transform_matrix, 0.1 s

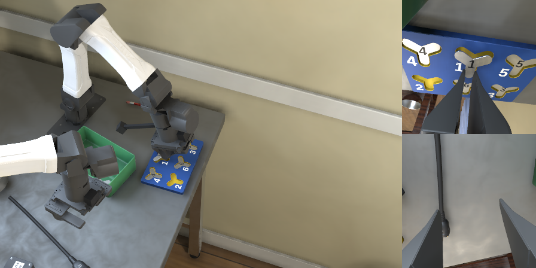R 273 3 928, -1 -3 -100, -1 100 -3, 75. L 362 299 853, 27 7 -96, -17 98 2, 11. Camera 937 -555 2262, -30 54 -79, 86 51 3
right matrix: -1.000 -0.010 -0.013 0.273 -0.009 1.000 -0.026 0.003 0.013 -0.026 -1.000 0.928; gripper: 0.075
left matrix: -0.948 -0.174 0.265 0.362 -0.162 0.985 0.067 0.299 -0.273 0.021 -0.962 0.853; gripper: 0.011

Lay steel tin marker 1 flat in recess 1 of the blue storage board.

right matrix: -1.000 -0.010 -0.013 0.273 -0.010 1.000 -0.026 0.003 0.013 -0.026 -1.000 0.928
left matrix: -0.948 -0.180 0.262 0.362 -0.167 0.983 0.069 0.300 -0.270 0.022 -0.963 0.852; gripper: 0.001
